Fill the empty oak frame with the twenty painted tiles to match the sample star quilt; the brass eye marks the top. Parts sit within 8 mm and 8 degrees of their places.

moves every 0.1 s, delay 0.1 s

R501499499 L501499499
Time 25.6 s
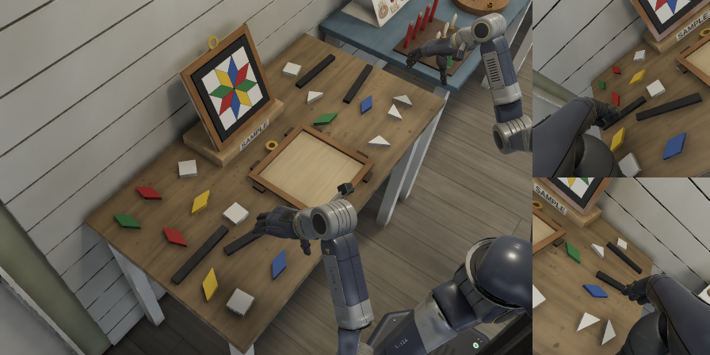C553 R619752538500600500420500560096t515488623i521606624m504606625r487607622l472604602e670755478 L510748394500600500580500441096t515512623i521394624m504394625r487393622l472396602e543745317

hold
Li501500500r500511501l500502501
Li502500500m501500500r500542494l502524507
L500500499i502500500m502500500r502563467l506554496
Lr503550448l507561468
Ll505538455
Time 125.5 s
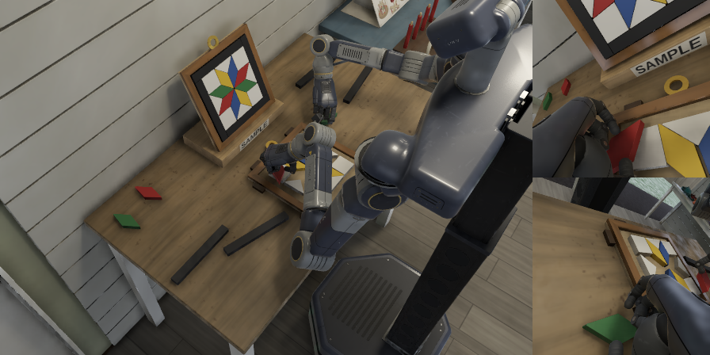C553 R549803542500600500511500401028t516517607i516577608m506543574r490540566l479539559e612749540 L512795482499600500593501463020t517478607i517430608m506456565r490458557l478459552e527769398

L548504532501515499500e494496528
L544505529501515499500e496496527
L538506524500513500500e497496524
R500499499 L529505518501509500500e499496519
L519504512501506500500
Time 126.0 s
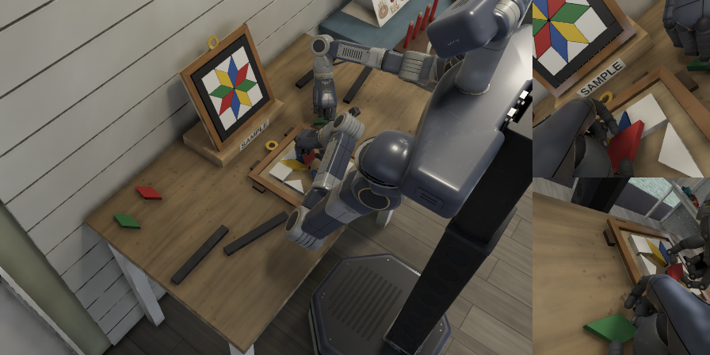C553 R549803542500600500511500401028t516517607i516577608m506543574r490540566l479539559e612749540 L534798498499600500581501441020t517478607i517430608m506456565r490458557l478459552e524767412

L510502506
hold
L501500499501501499500
hold
L500499498500500500500
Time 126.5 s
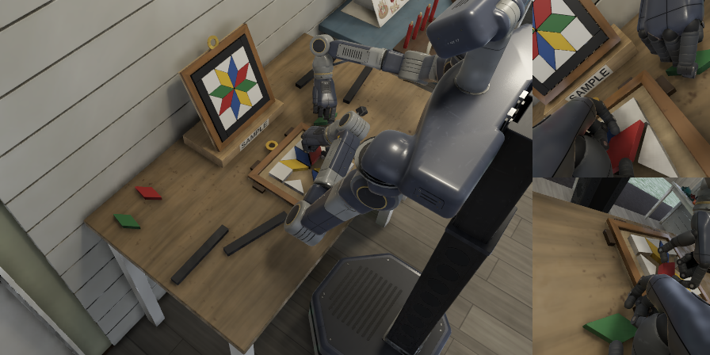C553 R549803542500600500511500401028t516517607i516577608m506543574r490540566l479539559e611748540 L537799499500600500579500438020t517478607i517430608m506456565r490458557l478459552e525767414

hold
hold
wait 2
R500499498 L499500498
hold
hold
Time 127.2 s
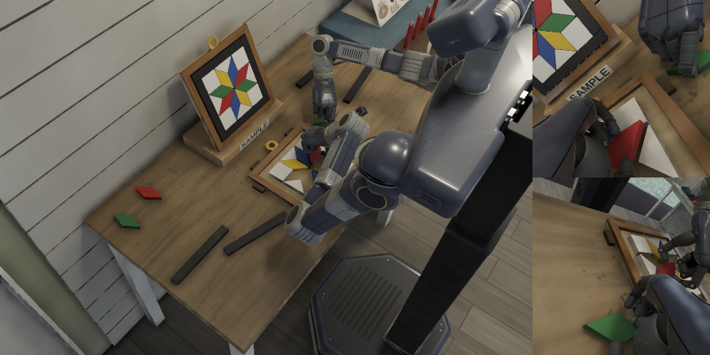C553 R549802542500600500511500401028t516517607i516577608m506543574r490540566l479539559e611749540 L537799499500600500579500439020t517478607i517430608m506456565r490458557l478459552e525767413

hold
R500501498 L501500499501500499500
R500503498500499500500 L501501498503500497500
R500504499 L501502498504500496500
R500503499 L500502499
R500503498 L500502499
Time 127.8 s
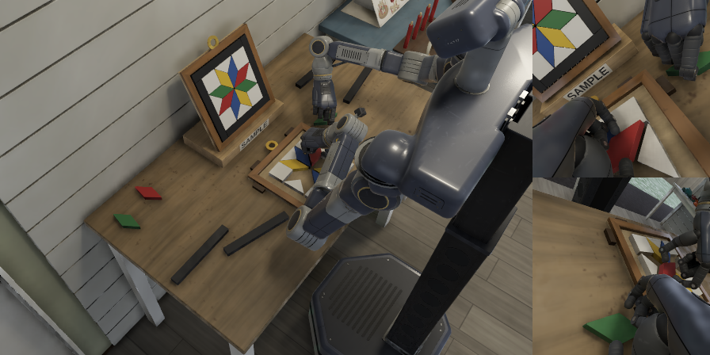C553 R549804542500600500512500401028t516517607i516577608m506543574r490540566l479539559e611749539 L537800499504600504579500439020t517478607i517430608m506456565r490458557l478459552e526768410

R500504499 L501503499
R501504499 L501503499
R501503499 L500503499
R500502499 L500503500
L500503500
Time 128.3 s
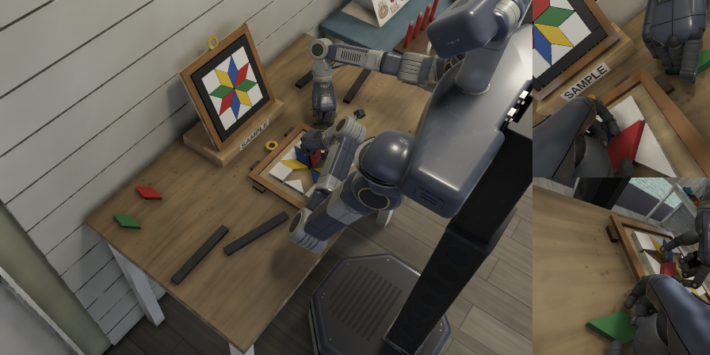C553 R549806542500600500512500401028t516517607i516577608m506543574r490540566l479539559e610749539 L537802499504600504579500439020t517478607i517430608m506456565r490458557l478459552e527769410

L499503500
L500503500500501500500
L500502500
hold
hold
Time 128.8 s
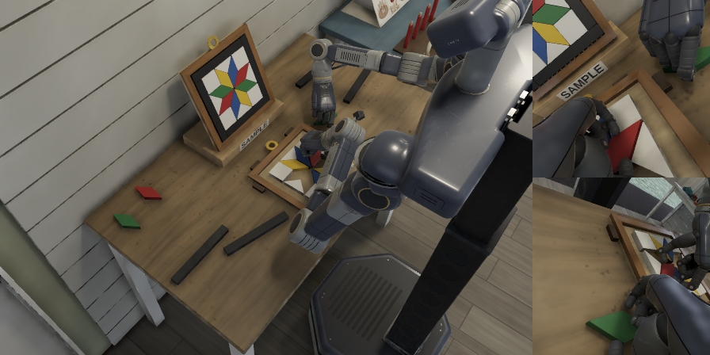C553 R548806542500600500512500401028t516517607i516577608m506543574r490540566l479539559e610749539 L537803500504600504578499438020t517478607i517430608m506456565r490458557l478459552e527769409

hold
Rt501505500i501495500 L500499499t499499499i500503499
L500498499t500501500i500501500
Ri501495500 Lt500502500i500498500
Rt500502500i500495500 L501498499t500503500i500497500
Rt500502500i500495500 L501498499t499505500i499493500m500500502r500501502l500501501
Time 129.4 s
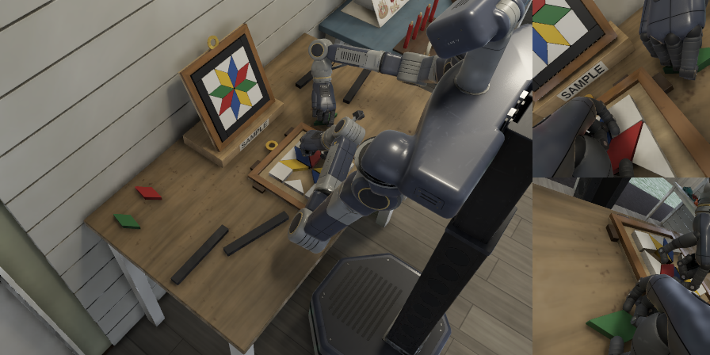C553 R548806542500600500512500401020t516521607i517570608m506543574r490540566l479539559e610749539 L537803500504600504578500438024t517481607i517427608m506456565r490458557l478459552e527769410

Rt500498499i500499499 L500498499m500501505r500501504l500500503
Rt500501499i500498498m500500498r500500498l500501499 L500497499m500500506l500501503
Rt500502499i500497498m500500497r500500497l501500497 L500495499m500500506
Rm500500497l501500497 L496492496500501500500m500500504r500500502l501502503
R501499498t500503499i501495499m500500497r500500497l501500497 L490491492500503501500m500500503r500500502l501501503e494499490
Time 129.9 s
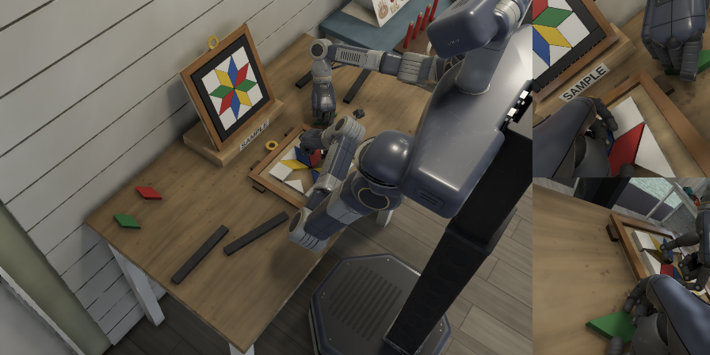C553 R548806542500600500512500401020t517521606i517570607m506543571r490540563l479539557e610749539 L536800500504600504578500438029t516484607i516423608m506457572r490459562l478460556e526768409

R501495498m500500497r500500497 L481492485500506501500r500500502l501501503e494499478
R501489498m500500497r500500497l500500498 L472493479500508500500r500500502e495500467
R502483494501500500500m500500497r500500497l500500498 L464496474500510500500r500500502l500500502e487494460
R504479489 L459498471500512501500e480486456
R508480480m500500497r500501498l500501498e513500502 L456499469500513501500r500501501e479480453
